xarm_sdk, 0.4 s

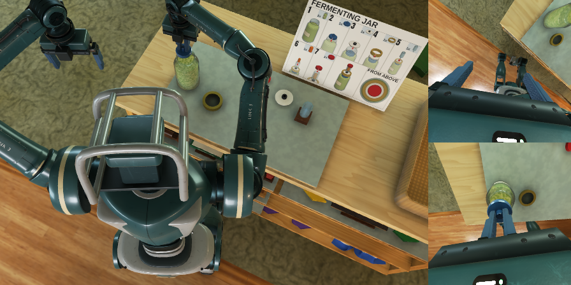R 552 -40 235, 0 0 -100, -28 -96 0, 15. L 353 223 418, 0 0 -100, 0 -100 0, 110. Base. Camera -239 -152 1292, 39 0 -92, 2 -100 0
right.set_servo_cartesian([552.1, -39.9, 235.3, -179.8, 0.1, -16.2])
right.set_gripper_position(114)
left.set_servo_cartesian([352.6, 222.8, 417.8, -180.0, -0.1, 0.1])
left.set_gripper_position(850)
base.move(0.0, 0.0, 0.0)

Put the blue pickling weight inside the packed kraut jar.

right.set_servo_cartesian([552.9, -44.2, 216.0, -179.8, 0.0, -16.3])
right.set_gripper_position(56)
left.set_servo_cartesian([352.5, 222.6, 417.9, -180.0, -0.1, 0.1])
base.move(-0.2, 0.1, 0.0)
